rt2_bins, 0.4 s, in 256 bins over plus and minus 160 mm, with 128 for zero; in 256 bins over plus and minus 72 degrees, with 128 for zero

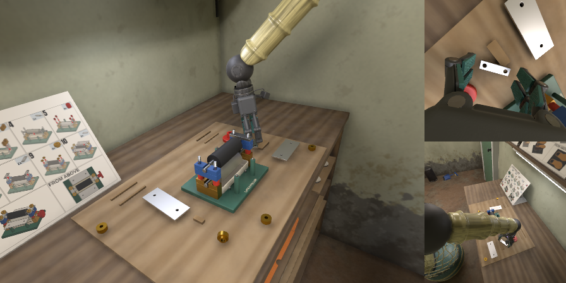R 723 -454 52, -21 3 -98, -41 91 11, 84. Base. Camera 519 302 464, 38 -79 -48, -91 -40 -5

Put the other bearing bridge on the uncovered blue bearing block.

0 126 129 116 126 131 128 65 128 128 128
